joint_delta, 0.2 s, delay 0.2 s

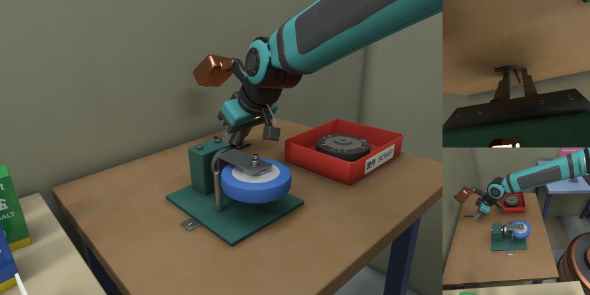R joints 11 19 96 10 30 -16, 930 -148 16, 59 -2 -81, 4 100 0, 24. Camera 382 297 296, 74 -55 -39, -62 -78 -6

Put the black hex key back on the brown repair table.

R499496452468599533500
